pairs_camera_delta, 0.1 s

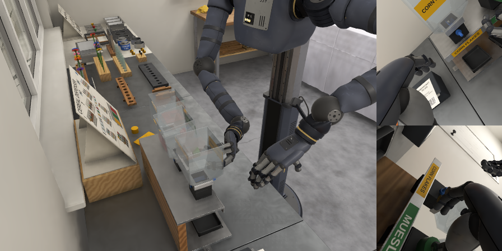R 61 111 962, -91 24 -33, 41 50 -77, 48, tips 2 14 123, 24 77 125, 6 77 126, -10 40 66, -21 39 59. L 240 137 804, 4 83 56, 96 -18 20, 96, tips 15 23 117, 22 -117 118, 4 -118 118, -12 -118 115, -28 -115 95. Base. Camera 819, -5 -83 -56

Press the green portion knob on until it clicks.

R: position x=-15 y=+0 z=-1 rotation rx=+0.2 ry=-0.2 rz=-1.1 grip=-5 thumb thumb_x=+24 thumb_y=+5 thumb_z=+2 index index_x=+0 index_y=-1 index_z=+0 ring ring_x=+0 ring_y=+0 ring_z=+0 little little_x=+0 little_y=+0 little_z=-1 | L: position x=-6 y=+4 z=-1 rotation rx=+0.2 ry=+0.2 rz=-0.3 thumb thumb_x=+0 thumb_y=+0 thumb_z=+0 ring ring_x=+0 ring_y=+0 ring_z=+0 little little_x=+0 little_y=+0 little_z=+0 | base forward=+0 left=+0 turn_left=+0.0
